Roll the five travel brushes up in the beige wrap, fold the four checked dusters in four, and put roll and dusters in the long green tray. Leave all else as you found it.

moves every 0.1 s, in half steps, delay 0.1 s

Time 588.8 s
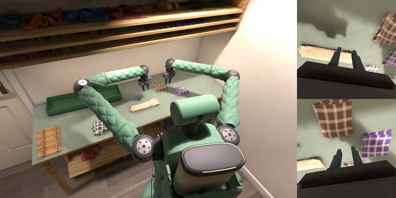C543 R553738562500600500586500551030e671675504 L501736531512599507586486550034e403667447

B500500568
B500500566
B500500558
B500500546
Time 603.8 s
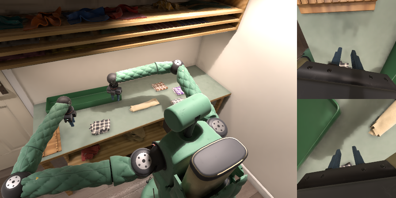C543 R441737495500600500598500479036e564665518 L371745438500600500479500598029e371694311

R444518436500516500500e422518468 L484502491500466500500
R447522436500516500500e422520465 L487502494500466500500
R448524437499514502500e423520463 L488500495500468500500
R447524439500514503500 L490500494502468501500
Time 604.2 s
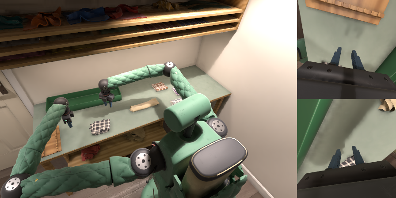C543 R428742481501600500595499468036e549666512 L367746436500600500455500589032e372694310

R448526437502514501500 L490502494500468503503
R449526440500516500500e424530456 L490502494499466502500
R452526446499516502500e431526457 L488502495500466500500
R456524447500514503500 L490502497500466500500
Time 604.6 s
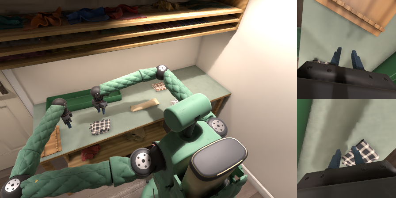C543 R417747470501600500591499459036e535670504 L365747435500600500437500577032e372695309

R461520451502514501500 L491500495500468500500
R466516457500516500500 L494500495500468500500
R473512467500514500500e456518465 L495500496500470500500
R486506480499508502500 L498498499500482500500
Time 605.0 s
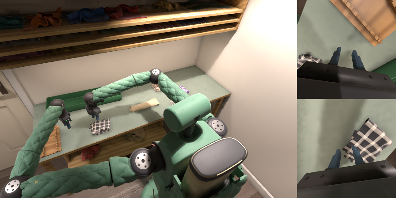C543 R406753458501600500585499447036e524673496 L362749434500600500417500556035e372695308

L501496498500494500500
hold
R503496500
hold
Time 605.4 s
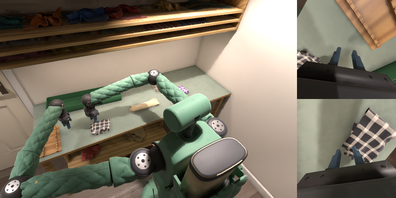C543 R404755455500600499583499444036e522673494 L361749434500600500413500549035e372695308

hold
R504506501
R507516501500500497497
R509524502
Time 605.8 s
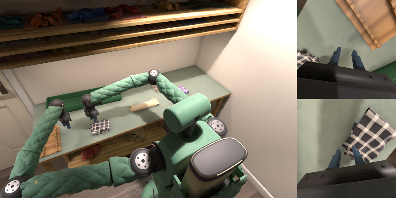C543 R404755455500600499583500444036e522674494 L361749434500600500413500549035e372695308

R509524502497500497500
R507522501497500497500
R506516502
R506508500
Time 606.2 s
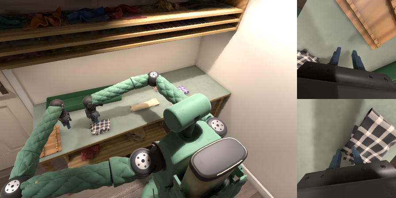C543 R405761456503600498583496444033e522678495 L361749434500600500413500549035e372695308

R504502501500500500497
R503504500500500500496
R503504500500500500500
R503502500500500500497
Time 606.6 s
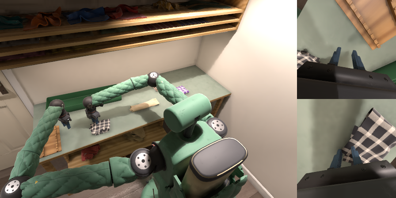C543 R405762456503600497583496444029e522679495 L361749434500600500413500549035e372695308

R502502501
R499502502502500501496
hold
R502502501502500501495
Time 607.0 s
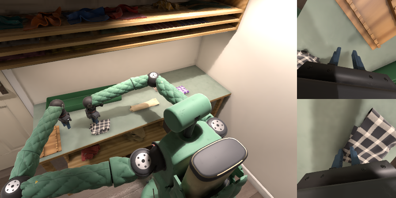C543 R405762456504600497583495444023e521679495 L361749434500600500413500549035e372695308

R499502502
R499502502502500504496
R499502502
R500502503502500501495
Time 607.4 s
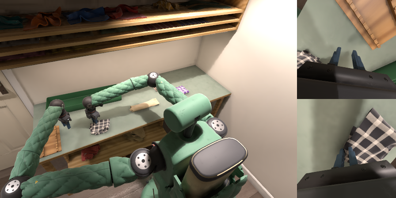C543 R405762456503600498583496444014e521679495 L361749434500600500413500549035e372695308

R499502502
R499502502500500503497e491506492
R500502503e490510494
R500502503502500501495
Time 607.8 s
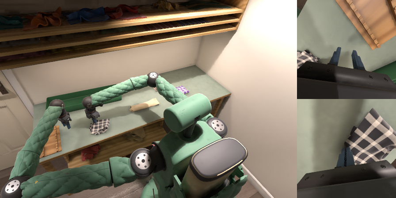C543 R404762457503600498583497444003e521678495 L361749434500600500413500549035e372695308

R500502503
hold
hold
R503490500502500504500
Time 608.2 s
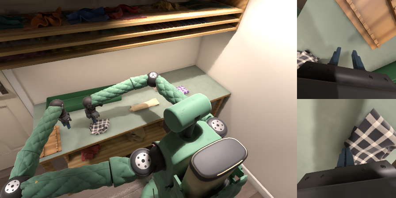C543 R404762457503600498583497444002e521678495 L361749434500600500413500549035e372695308

R504478498
R508470497502500504500
R511462493502502504500 L504494498502502501500
R513456490496508507500e510488506 L509496502502508501500
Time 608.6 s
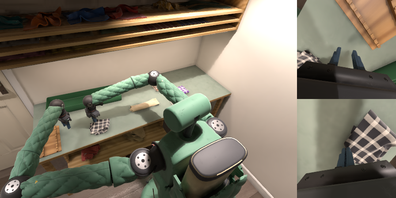C543 R405758456500600499582500443002e523676496 L361749434500600500413500549035e372695308

R518456489492514512500e523490517 L515498505500512500500
R525454490490518515500e533492526 L522498508499514502500
R529456488489518516500e539490528 L526498509499514502500e496492517
R532460488489518516500 L531500510500516500500e496488520
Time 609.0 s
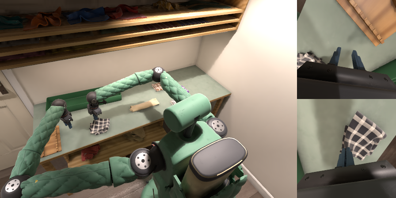C543 R408750454492600495577503436002e530671500 L364749435500600500417500556035e372695309

R534468487489518516500 L533500510501514498500e496492520
R536478489487520515500 L536500513500512500500e495498522
R537484487484522515500 L541500514500508500500
R542486488482522518500 L547504516500508500500
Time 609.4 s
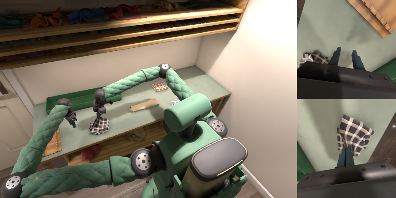C543 R416743451477597488564506423002e542667507 L372750438500600500424500565035e371694311

R540488490482522518500 L549502516500508500500
R536490492481522516500 L545500515500506500500
R529490491483520514500 L536500510500506500500
R518494494489512509500 L520500504
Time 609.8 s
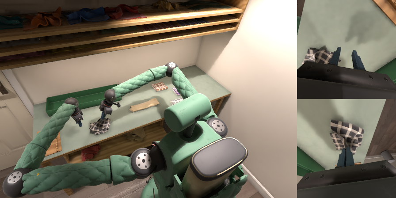C543 R424741450462590481550502413002e555669515 L381751441500600500427500569035e371693315

R507496498496504505500
hold
hold
L503496500
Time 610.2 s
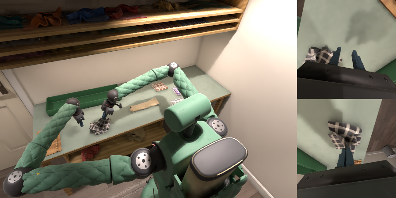C543 R425741449458588479547501411002e559670518 L383751442500600500428500569035e370693316

hold
L504496501
R503498500 L504494501
hold
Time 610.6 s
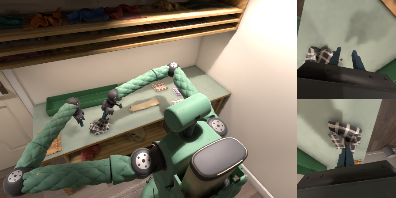C543 R425740449458588479547501412002e559670518 L383751442500600500428500569035e370693316

hold
R503496500
hold
R503496500500500503500 L512500505
R506498500498500506500 L531502516
R510498501496500507500 L547504525
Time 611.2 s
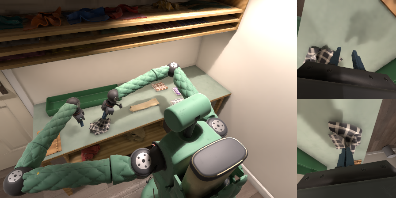C543 R425740449458588479547502412002e560671518 L384751442500600500428500569035e370693317

R511496502495500509500 L555506528
R509496502495500509500e511518509 L550510525500500500497e495490540
R507498498495500509500 L540512518
L526512512
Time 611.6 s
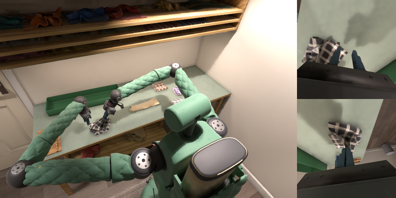C543 R427741450452585476547501412002e564673520 L394754448500600500428500569032e369691324

L516516506500500497500
L510518503498500496500
L507520501
L507520501498500499500
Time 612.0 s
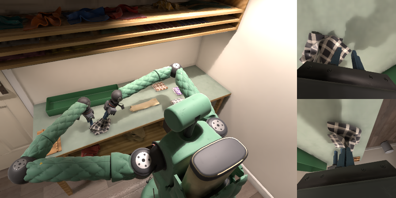C543 R427741449451583475547501412002e565674521 L398758450501600499428502569032e369692328

L507518501497500497500
R503496500 L504510501
L503502500
hold
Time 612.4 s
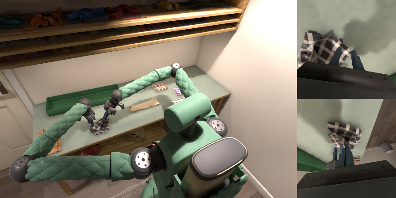C543 R427741450451583475547501412002e565674521 L399762450503600497428504569032e368693330

L503498500500500500497
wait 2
L503498500500500500496
L503498500500500500509
hold
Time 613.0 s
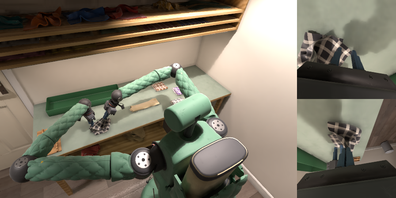C543 R427741450451583475547501412002e565674521 L399762450503600497428504569028e368693330

hold
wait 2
L501498498500500500494
L501498498502500501490
L502498501
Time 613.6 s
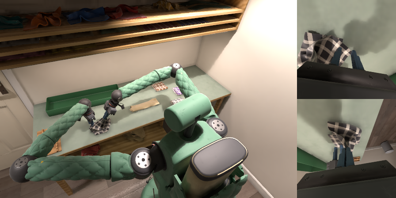C543 R427741450451583475547501412002e565674521 L399762450503600497428504569031e368693330

L502498501500500500496
hold
L500498500502502501496
hold
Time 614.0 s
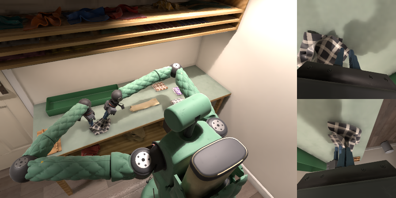C543 R427741450451583475547501412002e565674521 L399762451503600498428504569017e368693330

L500498500500500500497
hold
L502498501502500501497
L502498501
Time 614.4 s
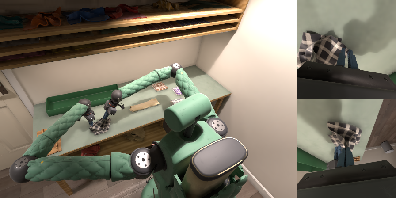C543 R427741450451583475547501412002e565674521 L398762451502600498428503570010e368693330

L500498500500500500495
hold
hold
L503498500500500503500
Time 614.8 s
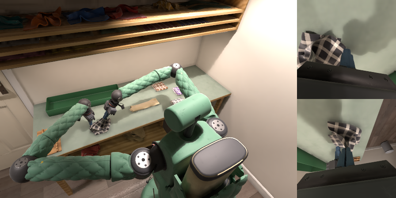C543 R427741450451583475547501412002e565674521 L398762451502600499428503570000e368693330

hold
hold
L503492500502500501514
L504488498
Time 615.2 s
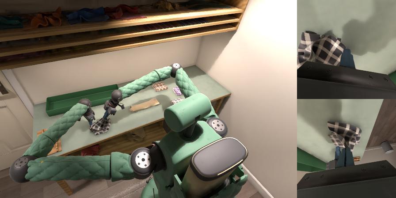C543 R427741450451583475547501412002e565674521 L398762451501600499428502570000e368693330

L505486497502500501500
L508486497502500501517
L510490495
L511496493502500501511
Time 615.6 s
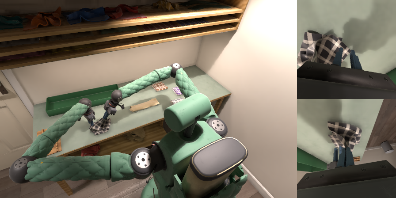C543 R427741450451583475547501412002e565674521 L399760451500600500428500570025e369692329

L509498492
L509498492
L507502495
L504504498
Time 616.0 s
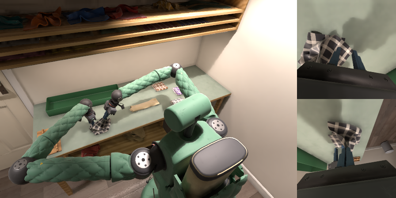C543 R427741450451583475547501412002e565674521 L400760449500600500428500570036e369693328

L503506500
L501506498
L501502498
hold
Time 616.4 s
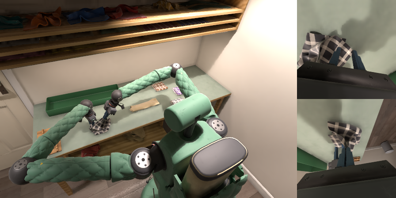C543 R427741450451583475547501412002e565674521 L401762449500600500428500570036e369693328

hold
L501500498500500500494
hold
hold
hold
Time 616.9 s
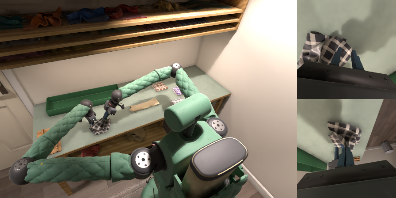C543 R427741450451583475547501412002e565674521 L401762449500600500428500570030e369693328

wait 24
L500500500499500502496
hold
L502500501502500501497
Le499496504
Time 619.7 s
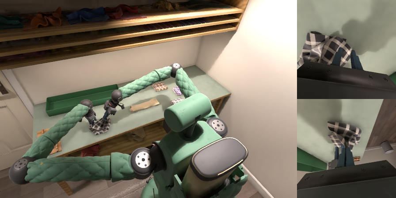C543 R427741450451583475547501412002e565674521 L401762449500600499428501570024e369693328

hold
hold
hold
L501500498500500500497
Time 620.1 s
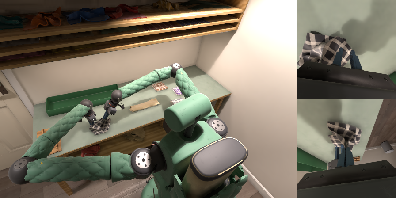C543 R427741450451583475547501412002e565674521 L401762449500600500428500570024e369692328

L501500498500500500508
L502500501502500501497
hold
hold
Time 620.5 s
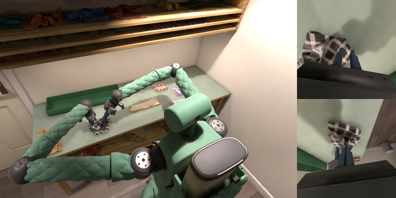C543 R427741450451583475547501412002e565674521 L401762449500600500428500570022e369692328

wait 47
L501500498500500500496
hold
hold
L502500501500500503497
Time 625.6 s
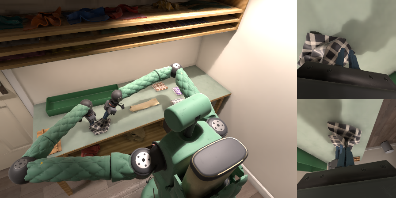C543 R427741450451583475547501412002e565674521 L401762449501600500428501570014e369692328

hold
hold
L501500498500500500497
hold
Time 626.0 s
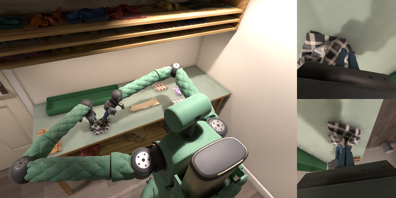C543 R427741450451583475547501412002e565674521 L401762449500600500428500570011e369692328

hold
L500500500502500501497
hold
L503498500500500500508
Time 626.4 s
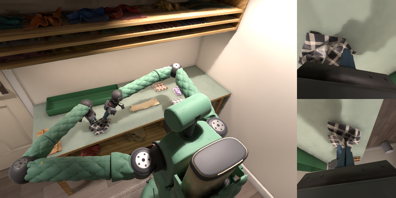C543 R427741450451583475547501412002e565674521 L400762450500600500428500570000e369692328

hold
hold
hold
L503500500500500500497
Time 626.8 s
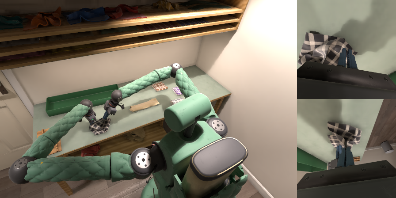C543 R427741450451583475547501412002e565674521 L400762450500600500428500570006e369692328

hold
hold
L501498498500500500508
hold
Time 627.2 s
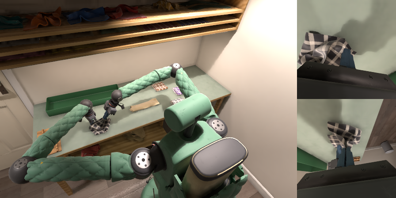C543 R427741450451583475547501412002e565674521 L400762450500600500428500570000e369692328

hold
L503498500502500501495
hold
hold
